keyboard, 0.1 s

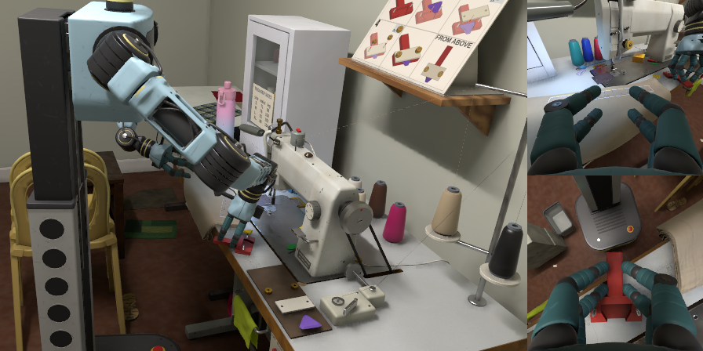R -36 716 1244, -32 95 5, 16 1 99, 15, tips 19 -15 131, 19 16 131, -19 18 132, -19 -18 132. L -176 642 1536, 94 26 -21, -22 0 -98, 36, tips 19 26 131, 19 -26 131, -19 -26 131, -19 26 131. Base. Camera 738, 3 39 92, 100 -8 0

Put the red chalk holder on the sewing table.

-
